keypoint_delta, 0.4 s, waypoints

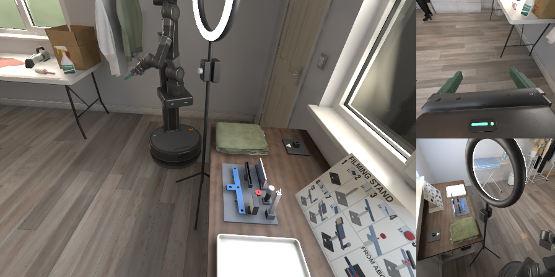R -561 534 1499, -82 56 12, 8 -9 99, 110. Base. Camera 743, 4 59 81, 100 -6 0

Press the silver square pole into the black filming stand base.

R499500500499501499499501499 B489437581
